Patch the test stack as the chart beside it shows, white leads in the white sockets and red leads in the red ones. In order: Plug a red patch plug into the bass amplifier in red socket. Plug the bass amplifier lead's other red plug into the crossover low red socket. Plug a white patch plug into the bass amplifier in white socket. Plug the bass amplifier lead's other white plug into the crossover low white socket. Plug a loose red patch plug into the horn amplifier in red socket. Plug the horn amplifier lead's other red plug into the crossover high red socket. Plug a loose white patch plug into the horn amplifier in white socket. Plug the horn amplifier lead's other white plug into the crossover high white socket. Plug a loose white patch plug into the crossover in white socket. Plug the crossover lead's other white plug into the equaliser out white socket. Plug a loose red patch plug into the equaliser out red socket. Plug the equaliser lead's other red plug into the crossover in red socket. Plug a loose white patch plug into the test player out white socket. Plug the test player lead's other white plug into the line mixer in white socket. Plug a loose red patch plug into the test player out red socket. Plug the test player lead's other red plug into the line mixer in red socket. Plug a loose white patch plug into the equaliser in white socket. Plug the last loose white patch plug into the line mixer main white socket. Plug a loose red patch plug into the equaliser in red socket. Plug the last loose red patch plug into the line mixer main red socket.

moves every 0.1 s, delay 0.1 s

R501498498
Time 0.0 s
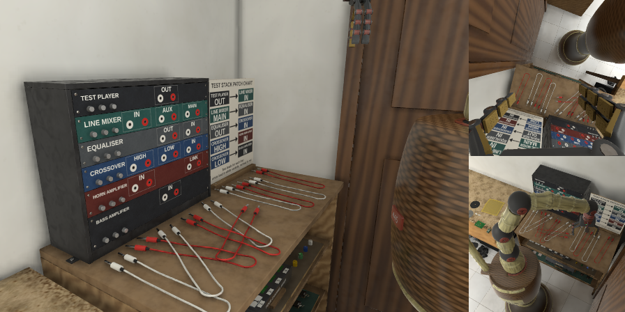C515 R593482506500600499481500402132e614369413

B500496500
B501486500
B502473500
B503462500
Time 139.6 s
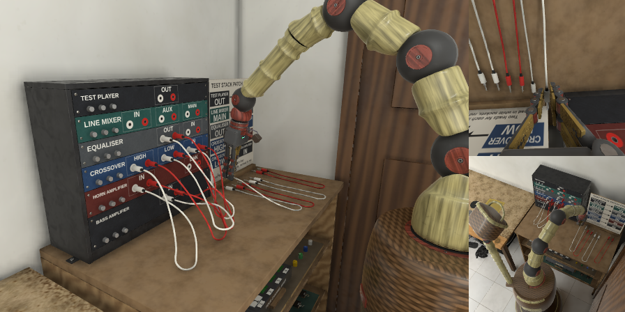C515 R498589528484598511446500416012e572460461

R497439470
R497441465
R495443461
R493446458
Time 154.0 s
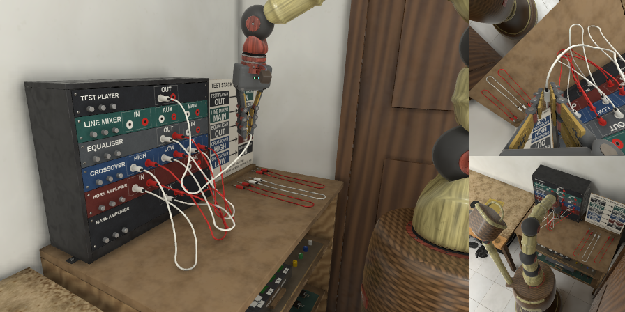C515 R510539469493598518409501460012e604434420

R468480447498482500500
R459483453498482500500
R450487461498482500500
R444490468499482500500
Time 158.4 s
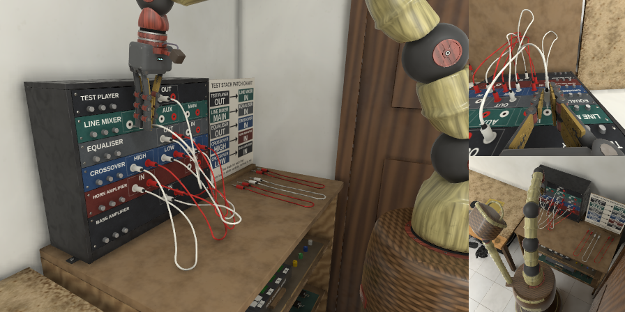C515 R448530444483598512447501415012e564449420

R500500503506499510500
R500498502
R498500503500500501500
R496500503
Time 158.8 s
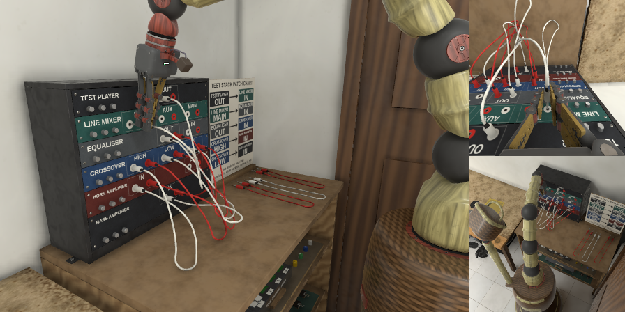C515 R448530445475595517448501415012e568446419

R496499505
R495497505
R497498504
hold
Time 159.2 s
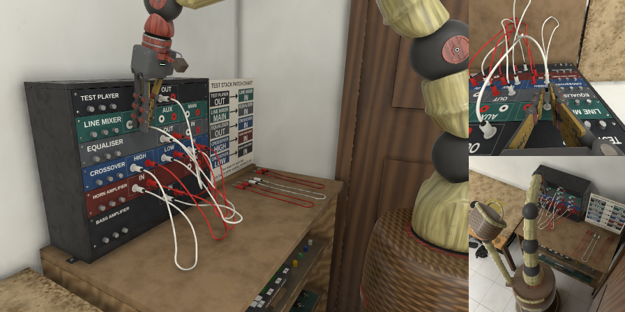C515 R446530446475595516448501415012e567447420

hold
hold
hold
hold
R496498505
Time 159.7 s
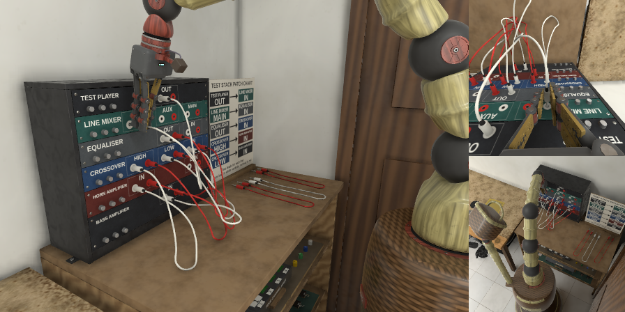C515 R445530446475595516448501415012e566448420

R490498508
R486498510
R485498510
R486498510
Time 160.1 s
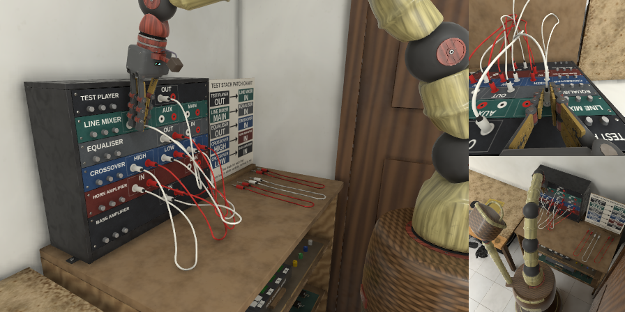C515 R443530448475596516448501415012e562450421

R485497510
R489497507
R491497506
R495498504
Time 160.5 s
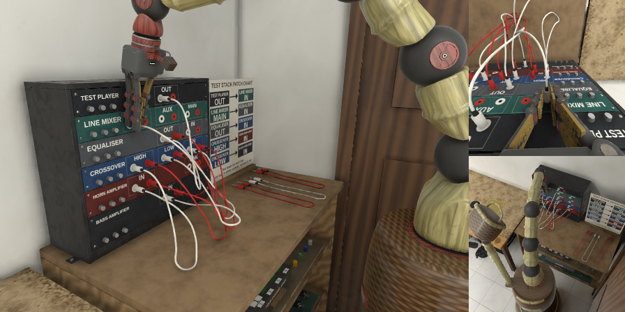C515 R440530450477596515448501415012e558453422

R498498503
R499499503
hold
R498498503
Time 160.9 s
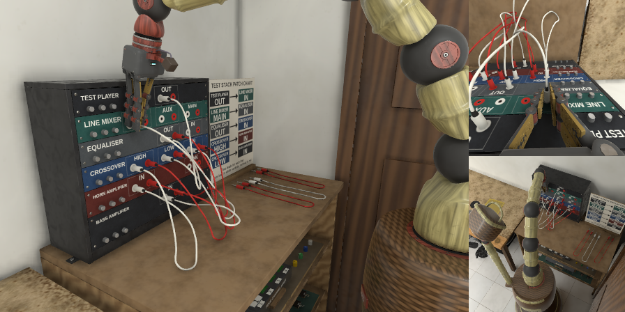C515 R440530450476596515448501415012e559452422

hold
hold
R500498502
R502498501501500502512
hold
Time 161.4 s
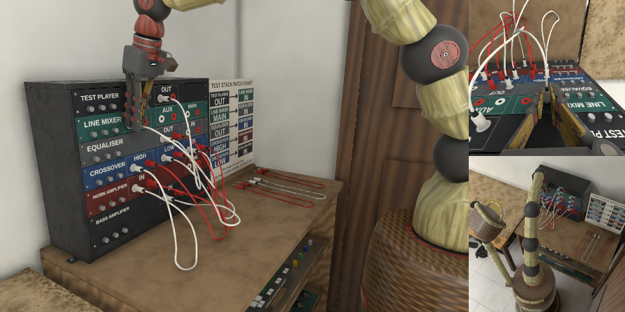C515 R440531450476596515448501415012e560452422

hold
R502498501
R503498500
hold
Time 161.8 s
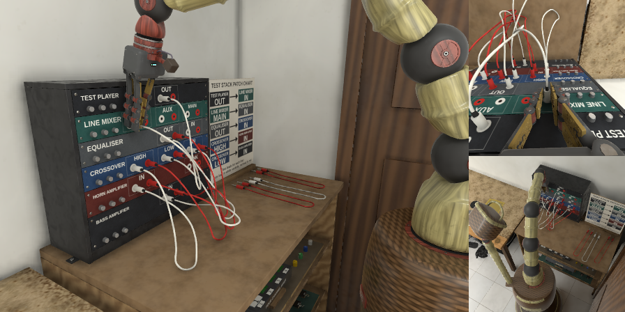C515 R440531450475595516448501415020e561451422

R503496499
R506490498
R511483496
R524476495
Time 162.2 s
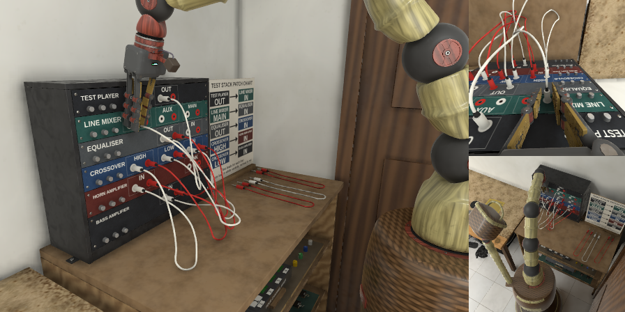C515 R441530449475595516448501415024e562450421

R536474497500501500500
R550477505499501499500
R558482514499501498500
R561489522499501498500
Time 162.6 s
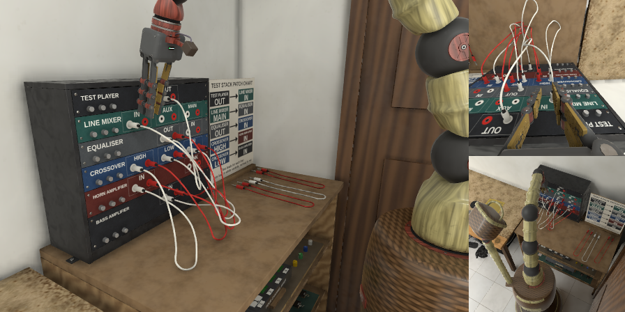C515 R454521448474595517447501415024e575442420

R561492526499502498500
R560496529
R558499533499501498500
R555504538499501498500
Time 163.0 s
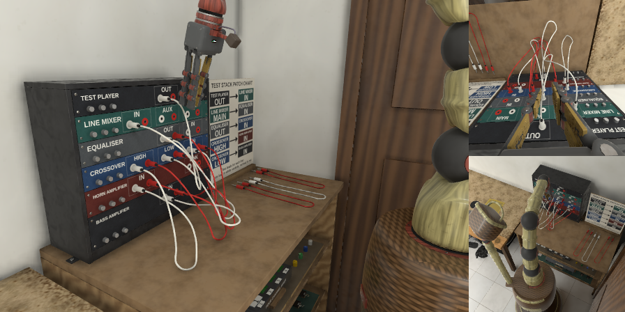C515 R478517457476596516446500416024e595435419

R551508542499502497500
R545513546
R540518549499501498500
R534522553499501498500
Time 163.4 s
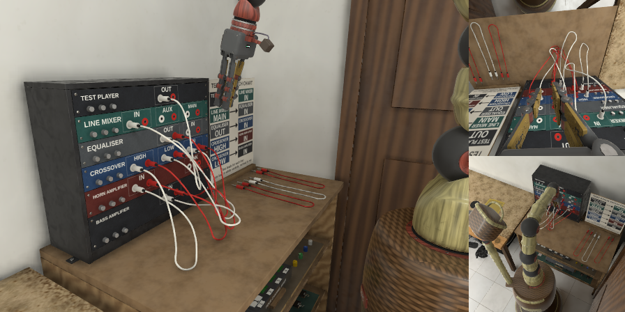C515 R498520473478596515445500417024e606433420

R528525554499502498500
R521529555500502498500
R516533555
R512536554500501498500
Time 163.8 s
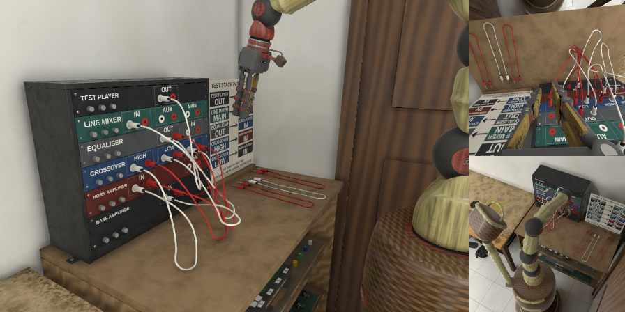C515 R509531494480597513443499418024e604435426

R508537553
R504539551500502499500
R502542550501502499500
R499544547501502499500
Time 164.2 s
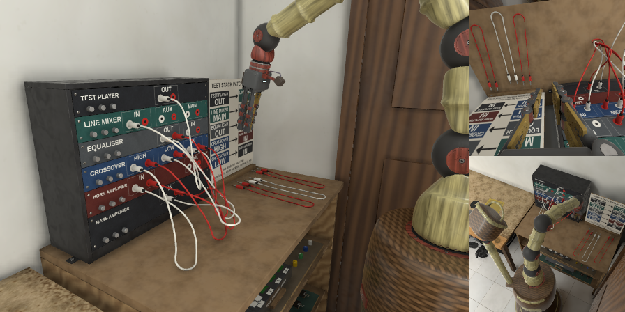C515 R513546516482598512442499418024e595440439

R497546545500501499500
R496549541500501499500
R496552537500501499500
R497552531
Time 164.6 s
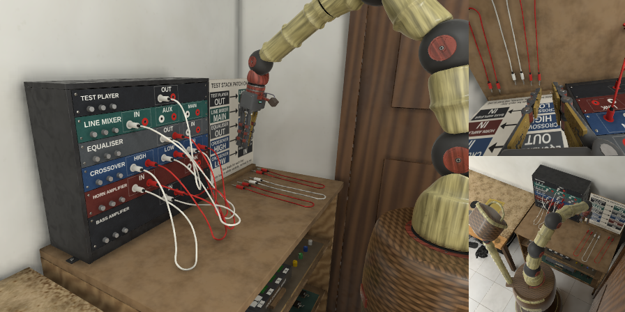C515 R512564534484598511441499419024e585450456

R497550524501501500500
R498542516
R498534508
R499524503
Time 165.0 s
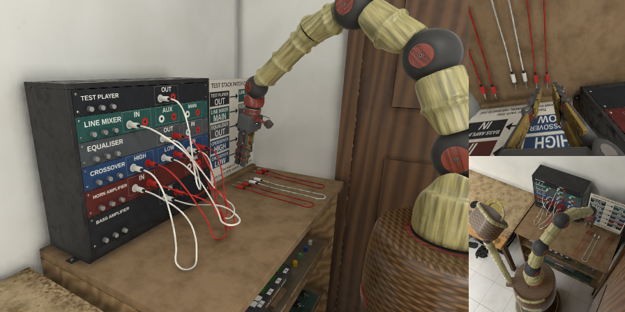C515 R511585545485598510440499420024e578461468

R500518501
R500510500
hold
hold
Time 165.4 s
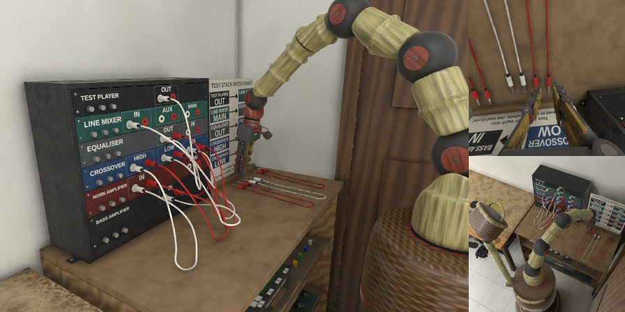C515 R510593546485598511440500420024e575465471

hold
hold
R501498499
hold
R501497497
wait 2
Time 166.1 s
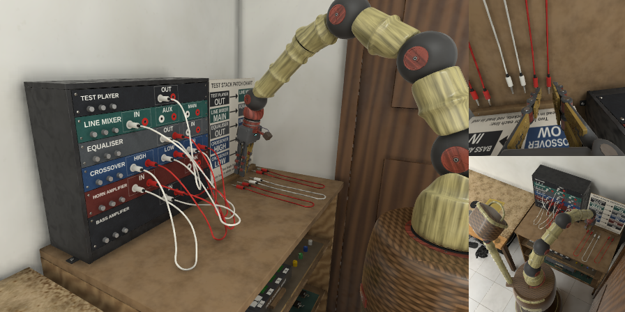C515 R510593546485598511440500420024e576465471

hold
R501507497
R502516495
R503524493
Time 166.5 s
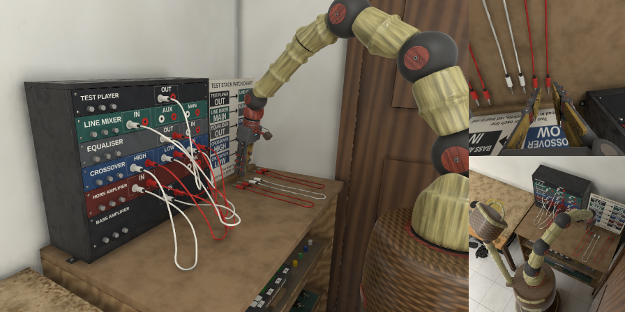C515 R510594545485598512440500420024e575465471

R502524495
R502522497
R502519498
R501513499
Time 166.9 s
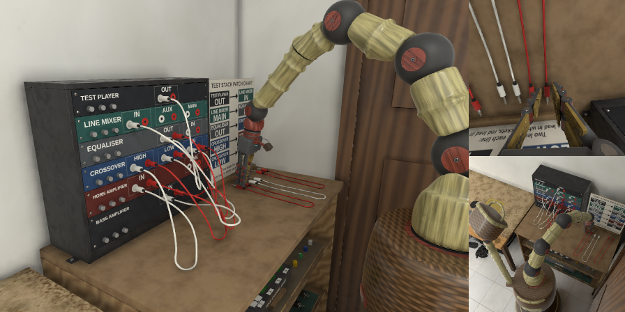C515 R511605544485598511440500420024e573471473

R501507499
hold
hold
R500501499500500500475
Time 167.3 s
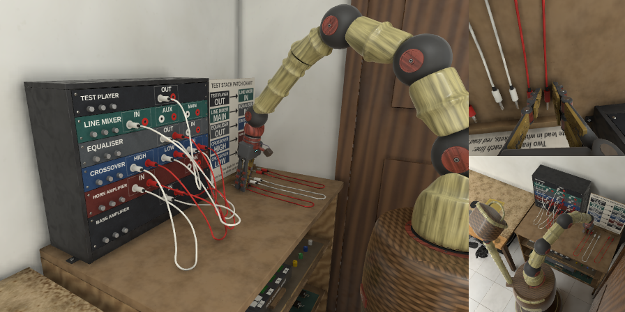C515 R511608544485598511440500420024e572472474

hold
hold
hold
R501500499
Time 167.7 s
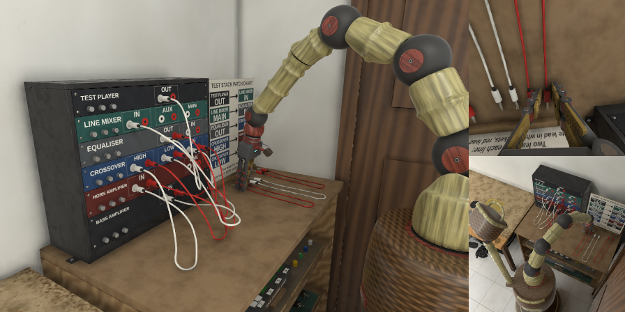C515 R511608543485598511440499420022e572472474

hold
hold
hold
hold
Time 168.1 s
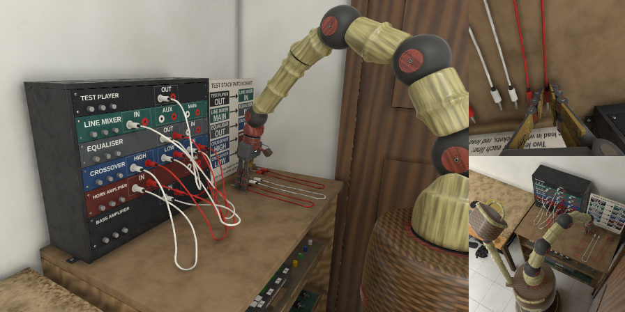C515 R511608544485598511440500420013e572472474

hold
R501494499
R501483499
R500467495
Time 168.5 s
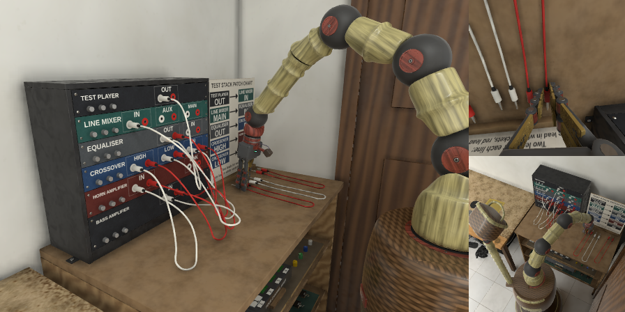C515 R511608543485598511440500420012e572472474

R499452488500499500500
R497444479
R495443472500498499500
R493444466
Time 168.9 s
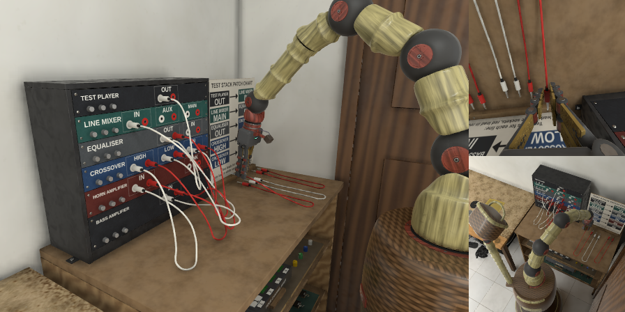C515 R510592540484598511441500420012e577462467

R492445462
R491446459499498500500
R491449458
R489450456499498499500
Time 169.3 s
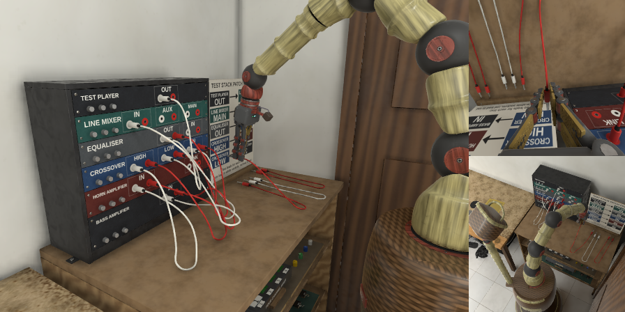C515 R507571525485598512442501418012e582451453

R488450456
R486452455499498500500
R486453454499498500500
R484452454
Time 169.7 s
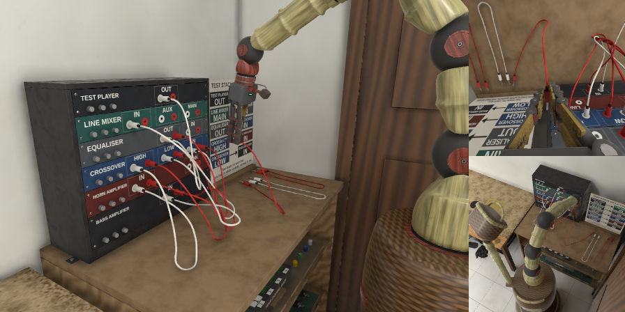C515 R502552508485598511444501417012e588443440

R482453454499499500500
R479454455499498500500
R476455457
R472456461
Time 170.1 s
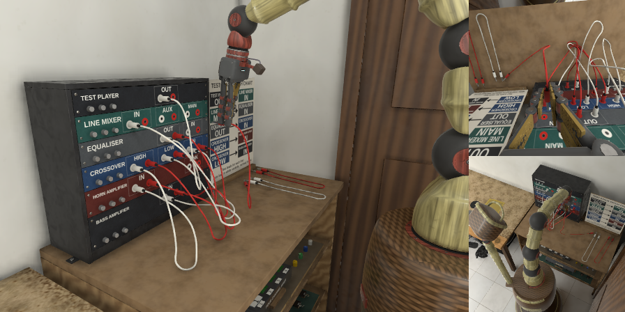C515 R495533490485598511446501416012e592438431

R468460466499499500500
R467468475
R469478487
R475488498
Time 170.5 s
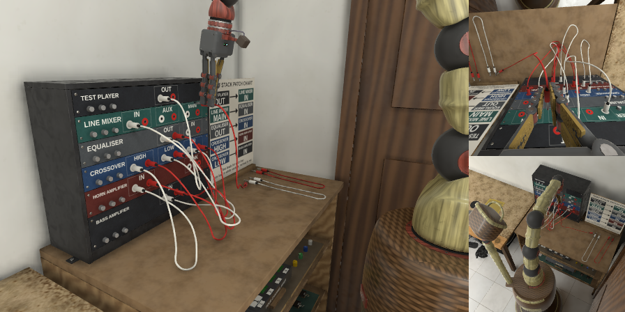C515 R483518477485598511447501415012e588438427

R481494505
R489497506
hold
hold
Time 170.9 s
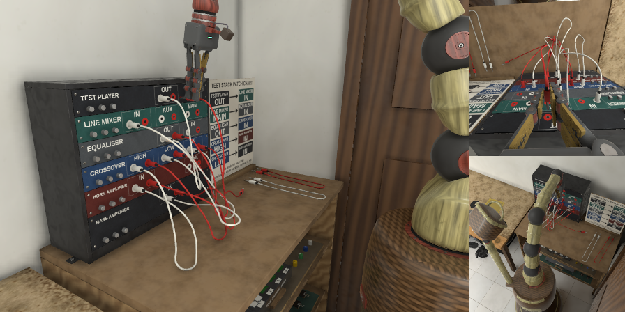C515 R474515477485598510447500415012e581441430

hold
hold
hold
hold
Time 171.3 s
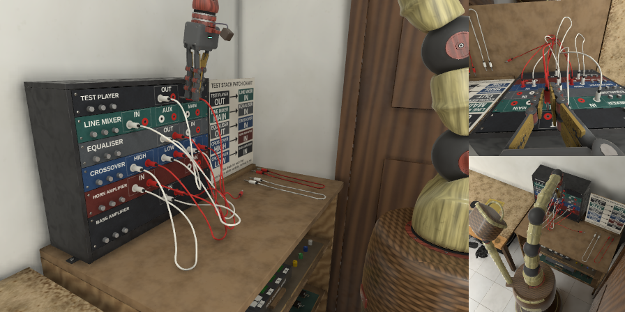C515 R474515477485598510447500415012e581441430

R501499500
R501499500
hold
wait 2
R496497503
